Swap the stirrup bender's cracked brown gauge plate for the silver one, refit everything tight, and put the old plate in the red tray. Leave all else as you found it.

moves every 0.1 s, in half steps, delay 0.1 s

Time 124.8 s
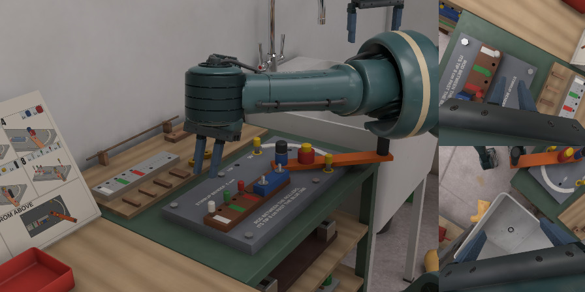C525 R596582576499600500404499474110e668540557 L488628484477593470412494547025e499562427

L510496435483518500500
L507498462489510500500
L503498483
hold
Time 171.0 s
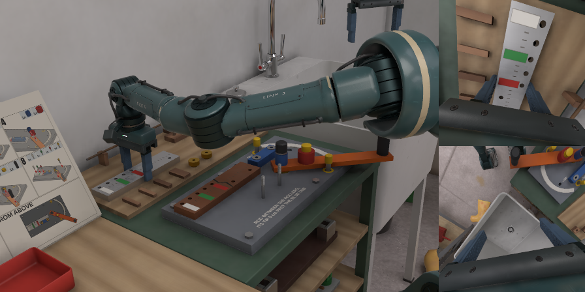C525 R596582576499600500404499474110e668540557 L445649527500600500420500560058e494590471

L500500500500500500490
L500500500500500500490
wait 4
Re503492503 L500488500e500488500
L500472500
L499442501
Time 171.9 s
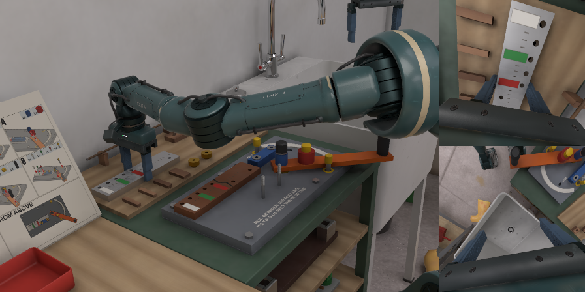C525 R595582576499600500404499474110e668539557 L445648527500600500420500561058e495590471

L501416499
L511406491
L527414481
L548438471
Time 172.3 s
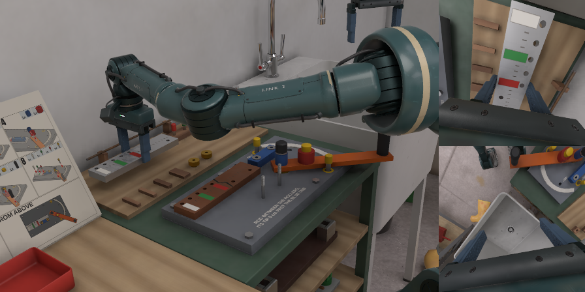C525 R595582577499600500404499474110e668539557 L446634526500600500420500560058e493585469

L566462458
L580482449
L587492445
L593496445
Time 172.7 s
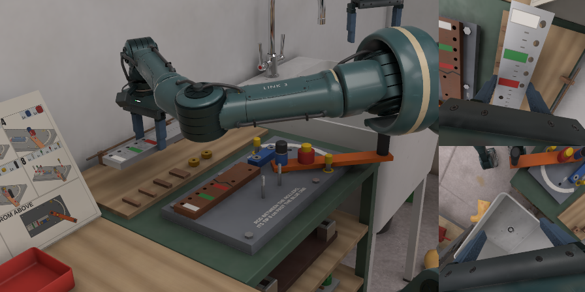C525 R595582576499600500404499474110e668539557 L458625519499600500420499560058e492578452

L594498443
L594498443e522434429
L592498442
L591498443
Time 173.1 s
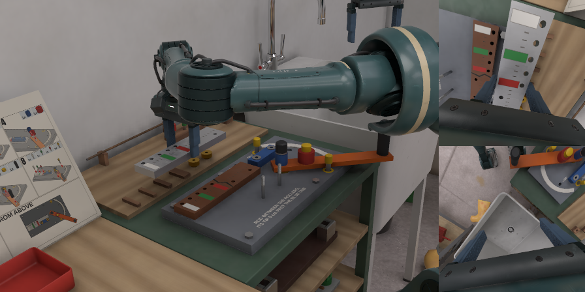C525 R595582576499600500404499474110e668539557 L478625508499600500420499560058e495563435

L592498442
L591498443499500499500
L588498446
L574498455
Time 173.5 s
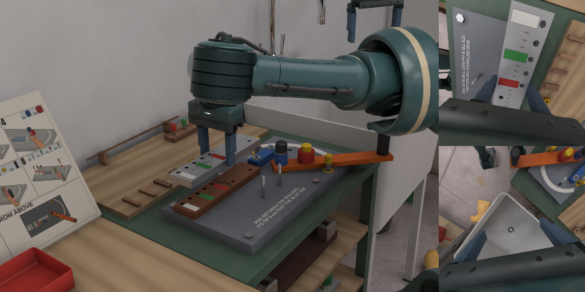C525 R595582576499600500404499474110e668539557 L497625496499600500420499560058e502552424

L557502467
L538512478
L521520487
L508514494
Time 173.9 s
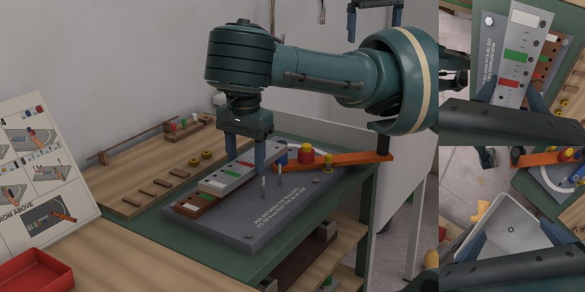C525 R595582576499600500404499474110e668539557 L509626490500600500420500560058e507547419

hold
hold
hold
L501506501
L501514501501500499500
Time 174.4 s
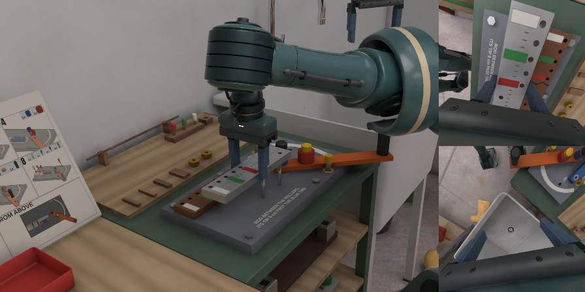C525 R595582576499600500404499474110e668539557 L511629488500600500420500560058e507547419

L500518500
L500516500
L500508500
hold
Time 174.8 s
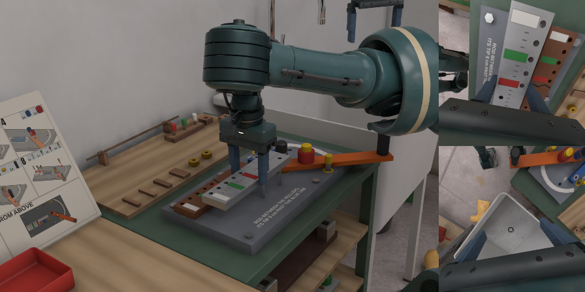C525 R595582576499600500404499474110e668539557 L511633489500600500420500560058e506548420

hold
hold
L501516501
L501536501
L501546501
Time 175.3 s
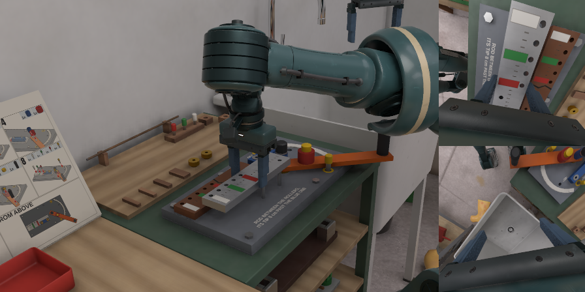C525 R596582576499600500404499474110e668539557 L511635489500600500420500560058e505548421

L501544501500498500500
L501534501
L501520501
L501508501
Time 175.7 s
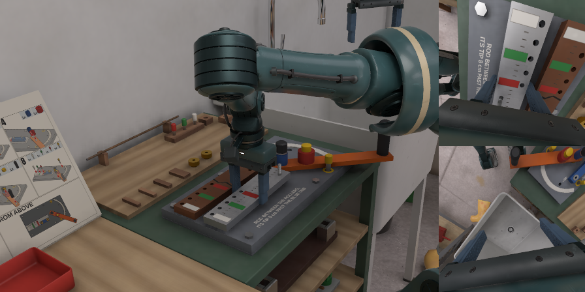C525 R595582576499600500404499474110e668539557 L511644488500600500420500560058e502551425

hold
hold
L501502501501500499511
hold
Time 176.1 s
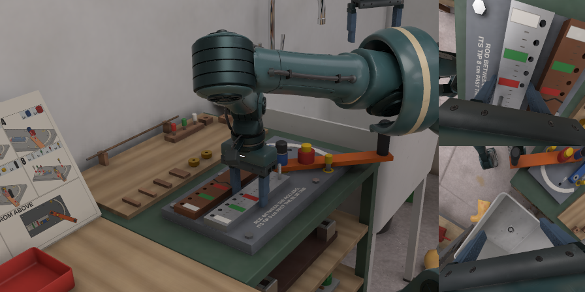C525 R595582576499600500404499474110e668539557 L511645488499600500420500560058e502552425

hold
hold
L499496499
L499478499e507496487
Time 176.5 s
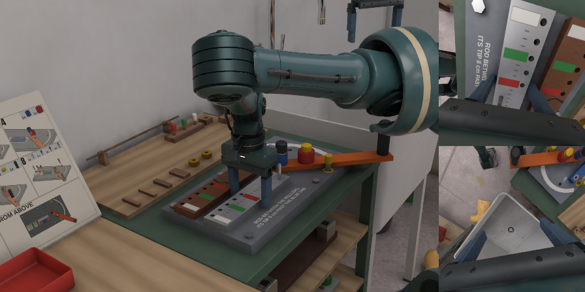C525 R596582576499600500404499474110e668539557 L511646489500600500420500560069e502552425

L500454500e514490477
L501436499
L500428500
L502430510
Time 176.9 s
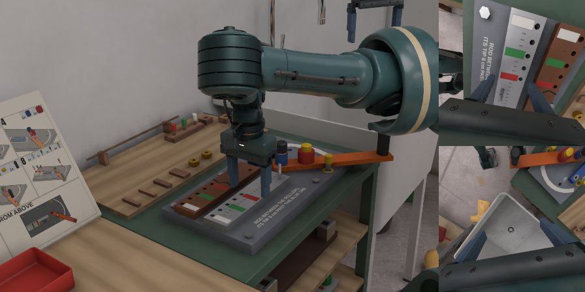C525 R595582576499600500404499474110e668539557 L511637489500600500420500560069e504550421

L505442521500500500472
L511462541
L515482559
L520494577
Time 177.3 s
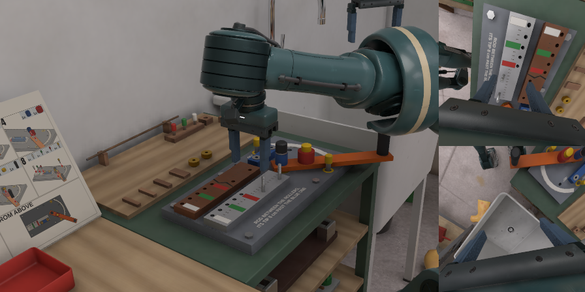C525 R596582576499600500404499474110e668539557 L512625493500600501420499560056e504550421

L523498592
L524500596
L524500599
L524500599
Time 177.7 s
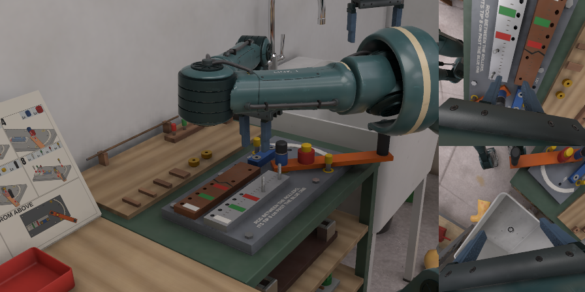C525 R595582576499600500404499474110e668539557 L516624512500600500420500560041e494568440

L524500596e505582616
L522500583
L519500566
L512506542
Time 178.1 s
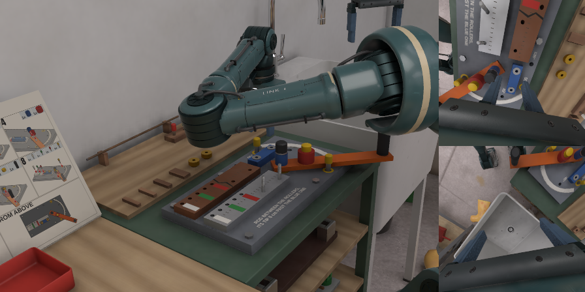C525 R595582576499600500404499474110e668538557 L521624531500600500420500560041e493587464

L506512525
L502510510
hold
L500500500
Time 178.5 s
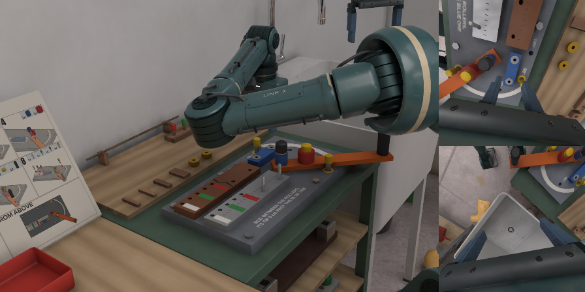C525 R595582576499600500404499474110e668539557 L522626538500600500420500560041e495590471

hold
L500504500
L500520500
L500540500
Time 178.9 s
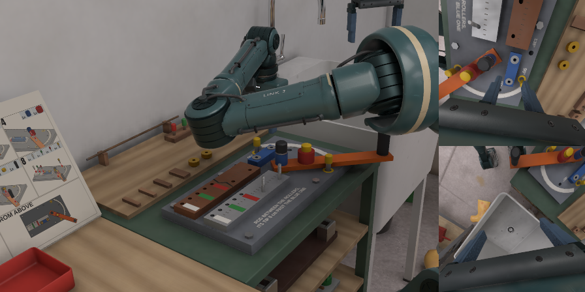C525 R596582576499600500404499474110e668539557 L522627538500600500420500560041e495590471

L499562499
L499572499500502500500
L501562499
L503544500
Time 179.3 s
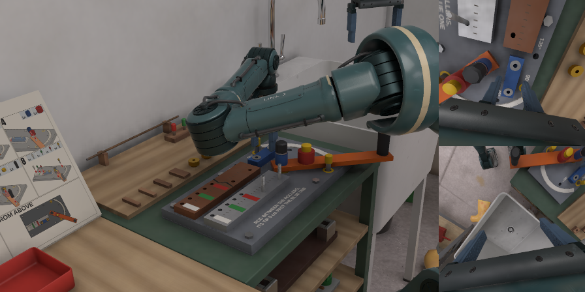C525 R595582576499600500404499474110e668539557 L522640538500600500421500561041e495593469

L500528500
L500518500
L500510500
hold
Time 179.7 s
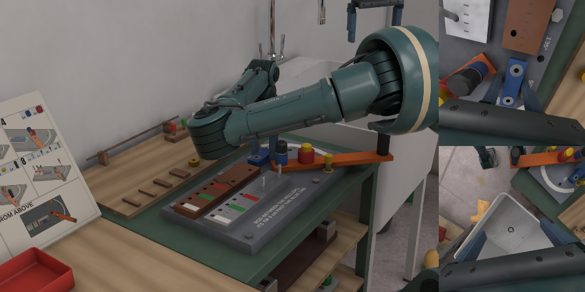C525 R596582576499600500404499474110e668539557 L522645538500600500421500561041e496595468

hold
L500498500500500500460
hold
hold
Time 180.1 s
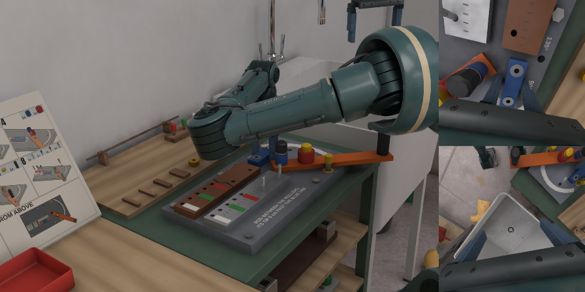C525 R596582576499600500404499474110e668539557 L522645537500600500421500561035e496595468

hold
hold
hold
L500480500
L499458499
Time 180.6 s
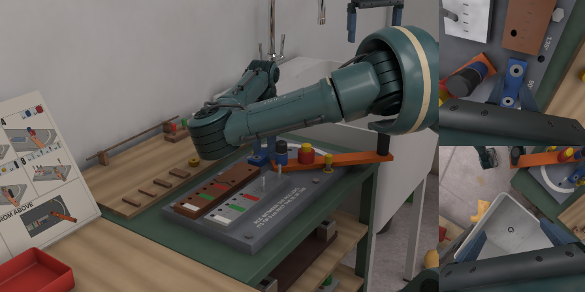C525 R595582576499600500404499474110e668539557 L522645537500600500421500561030e496595468

L499430499
L500410492
L500410472
L502428446
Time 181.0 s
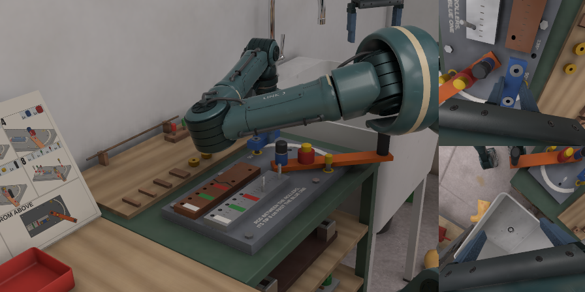C525 R595582576499600500404499474110e668539557 L522630536500600500421500561030e495592469

L502456421
L501480404
L501494395
L503500394
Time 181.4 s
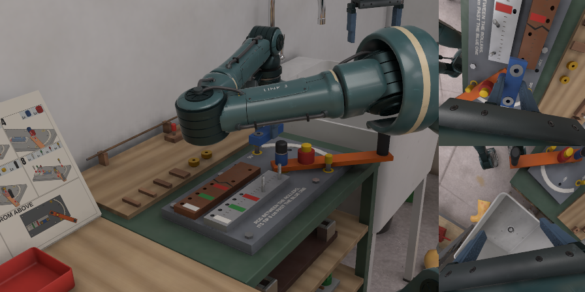C525 R595582576499600500404499474110e668539557 L523622519500600501421500561030e492581455

L501506407e524400395
L503512425e530420420
L502524455
L501532476
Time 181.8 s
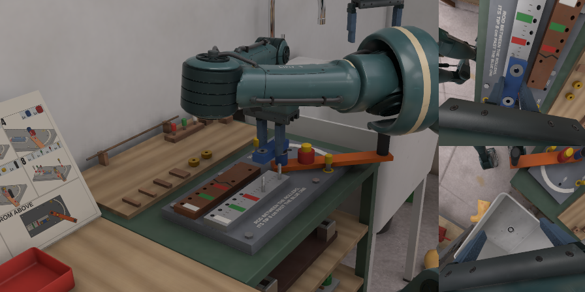C525 R596582576499600500404499474110e668539557 L524624501500600501421500561030e497561433

L500522492
hold
hold
hold
L499504501
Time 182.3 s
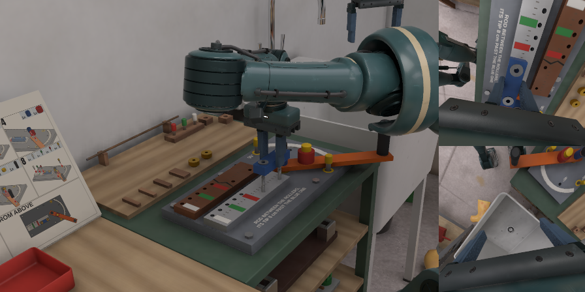C525 R595582576499600500404499474110e668539557 L524629499500600500421500561030e498558430

L499512501500498500500
L500518500
L501518499
L501510499
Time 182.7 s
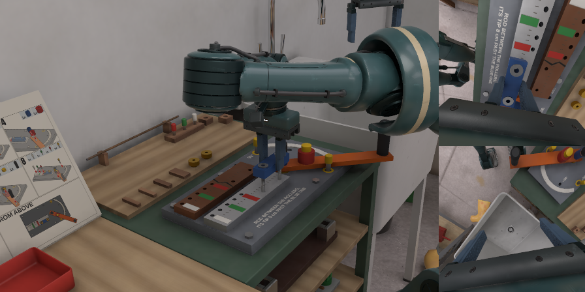C525 R595582576499600500404499474110e668539557 L524631499500600500420500560030e498558431

L500502500
hold
hold
L500508500
L500518500
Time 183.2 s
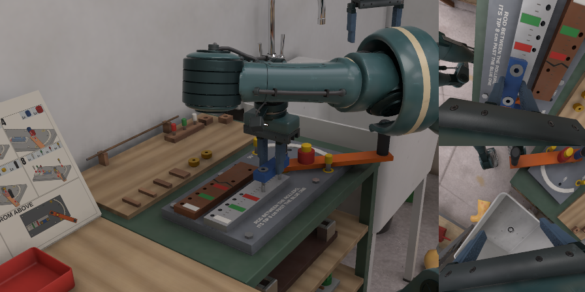C525 R595582576499600500404499474110e668539557 L524633499500600500420500560030e497559432

L501518501
L501514501
L501516501
L501518501
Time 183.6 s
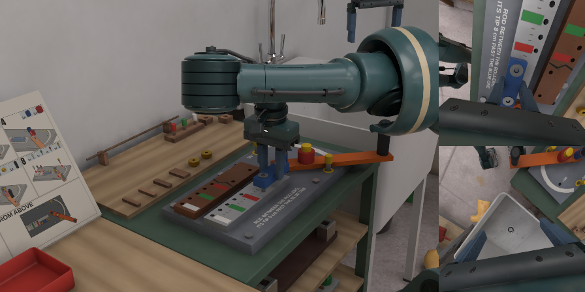C525 R595582576499600500404499474110e668539557 L524637499500600500420500560030e497560433

L501516501
L501512501
L501506501
hold
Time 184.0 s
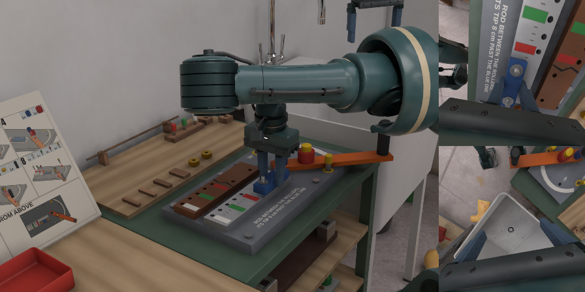C525 R595582576499600500404499474110e668539557 L524641499500600500420500560030e496561434

L501500501
hold
L501502501500500500511
hold
hold
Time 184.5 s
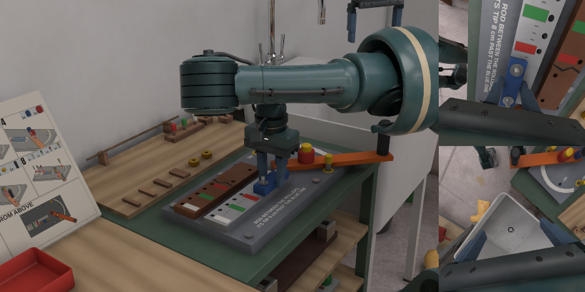C525 R596582576499600500404499474110e668539557 L524641499500600500420500560038e496561434

hold
L500498500
L500484500
L500468500
L500456497
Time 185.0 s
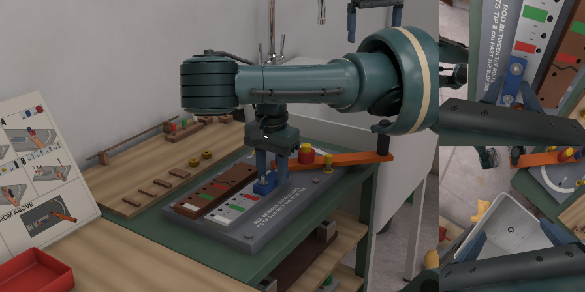C525 R595582576499600500404499474110e668539557 L524639499500600500420500560041e496561434

L497450500500498500500
L492454511500486500500
L483464523500472500497
L471486541499462499500
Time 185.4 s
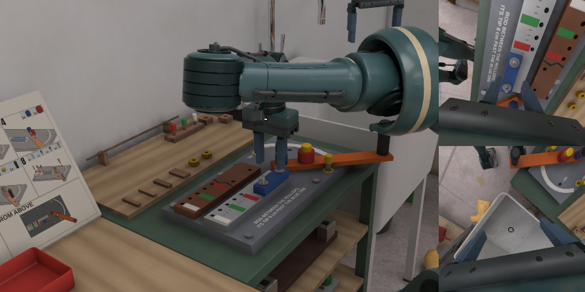C525 R596582576499600500404499474110e668539557 L523629501500600500416500555041e497559432

L458504560499458499500
L447512577500452500500
L438514587500446500500
L436514591500442500500
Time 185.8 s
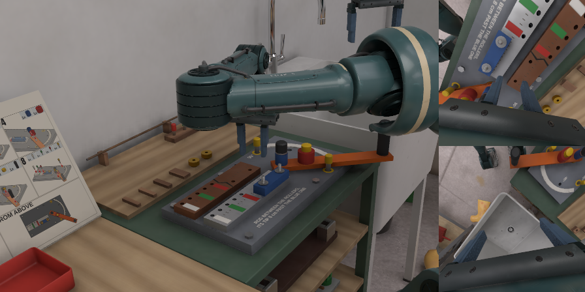C525 R595582576499600500404499474110e668539557 L513630514500600500403500524038e494569440

L435514593501442501500
L436516591501442501500
L435514593500442500500
L436514591500442500500e514540589
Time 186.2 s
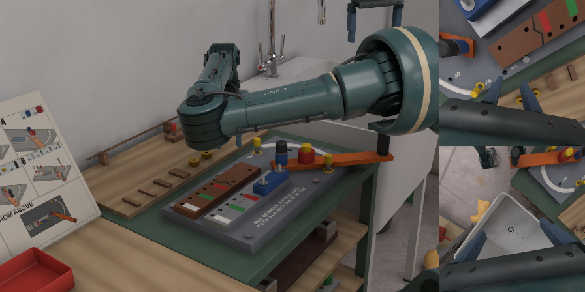C525 R596582576499600500404499474110e668539557 L501633530501600500401501487038e493584457

L440514587500446503500
L452510570501458504500
L467506546501472501500
L481502523501484501500
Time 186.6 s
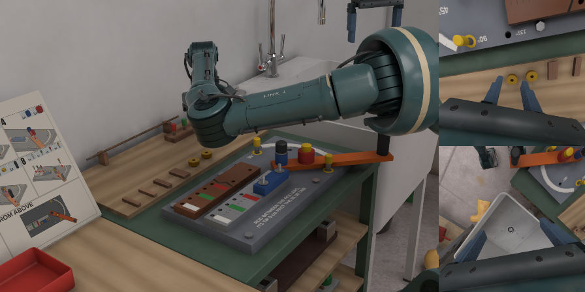C525 R596582577499600500404499474110e668539557 L488636549501600499414500449038e496592475

hold
L499500501
hold
L500502500
L500512500500508500500
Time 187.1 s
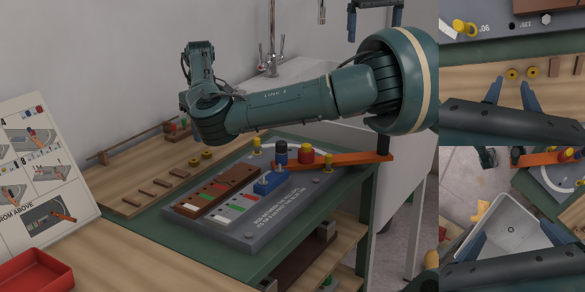C525 R596582576499600500404499474110e668539557 L486636550500600500416500445038e497592478

L499524501500514500500
L499540501501520501500
L500548500501524501500
L500548500500518500500
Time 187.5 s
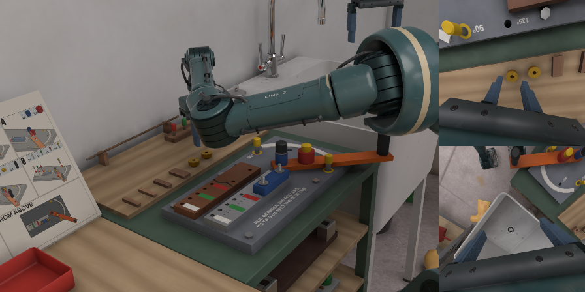C525 R596582576499600500404499474110e668539557 L486641551500600500412500453038e497593477

L500540500
L500524500
hold
hold
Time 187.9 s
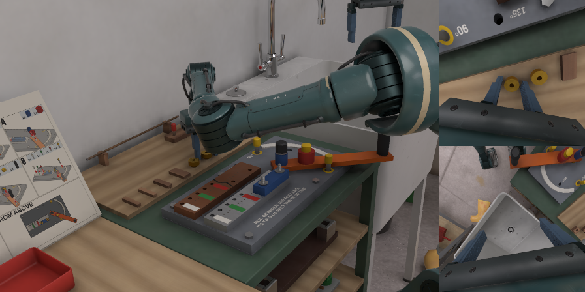C525 R595582576499600500404499474110e668539557 L486649550500600500408500460038e498596477

L500498500500500500462
hold
hold
hold
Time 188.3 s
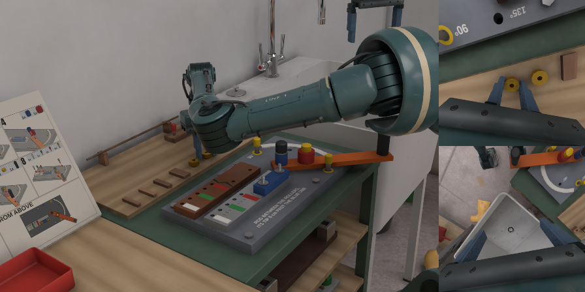C525 R596582576499600500404499474110e668539557 L486649550500600500408500460028e498596477

L500500500
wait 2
L500492500
L501482499500496500500
L506458491500474500500
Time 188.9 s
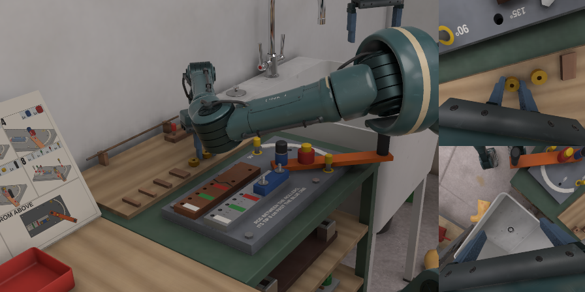C525 R595582576499600500404499474110e668539557 L486648550500600500408500460027e498596477

L515440481500452500500
L533444463500440500500
L549458444499436499500
L561470431499432499500
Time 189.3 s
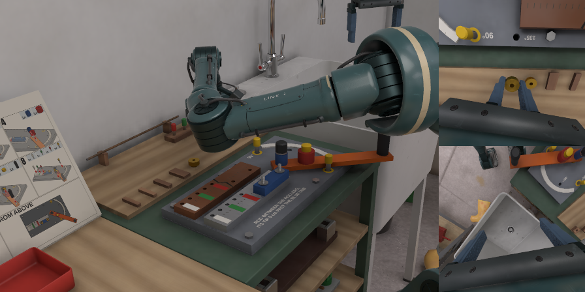C525 R596582576499600500404499474110e668539557 L491637545499600500428500431027e496593473

L570472423500428497500
L574472418500426497500e486454428
L575472417499426499500
L574474418497428497500
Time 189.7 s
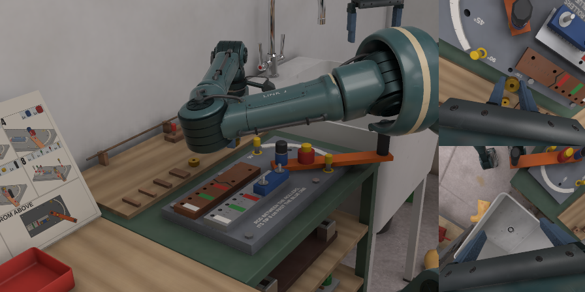C525 R595582576499600500404499474110e668539557 L506631529499600501472500404027e493586458

L575474420499426496500
L574474421500428497500
L570476423499432499500
L556480437499444499500
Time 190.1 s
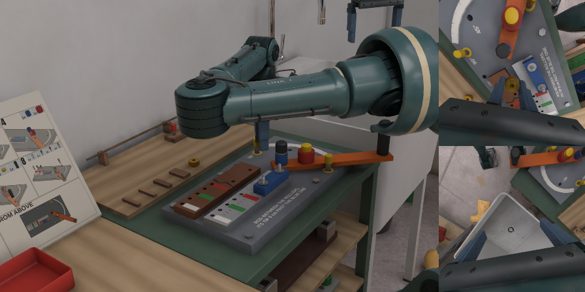C525 R596582576499600500404499474110e668539557 L522625513499600500524500403027e493574445

L538486458500462497500
L520494480500480497500
hold
hold
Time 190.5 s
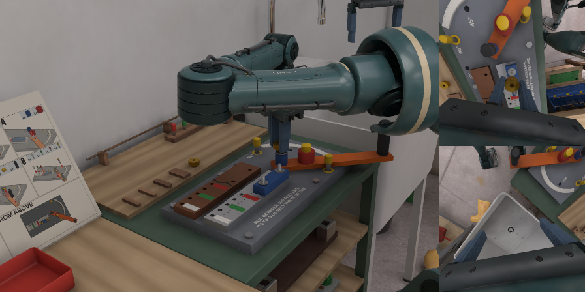C525 R596582576499600500404499474110e668539557 L529623505500600500546500411027e494566439

hold
L500512500
L501526499
L500536497
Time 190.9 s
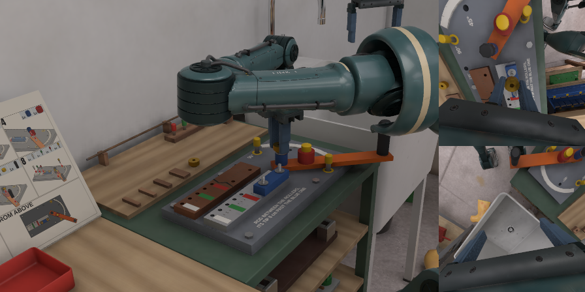C525 R596582576499600500404499474110e668539557 L529625505500600500546500411027e494566439

L500538500
L499532501
L500524500
L500512500
